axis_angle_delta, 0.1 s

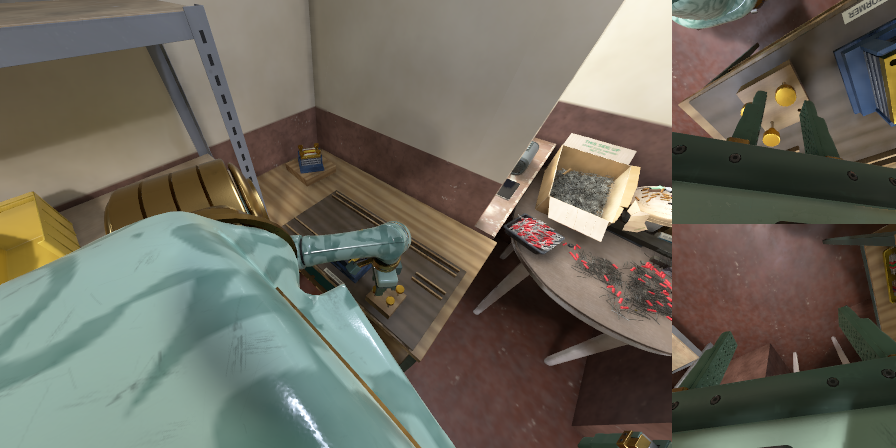R 371 -187 1086, 0 -1 -100, 0 100 -1, 110. L 328 283 933, 0 0 -100, 45 89 0, 37. Base. Head 60 48. Camera 63 68 1547, 34 58 -74, 86 -51 0

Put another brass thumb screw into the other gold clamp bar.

left position: 0.0 0.0 -0.3; rotation: -0.29 -0.30 -0.91 0.1
base: 0.0 0.0 0.0
head: -0.1 0.0
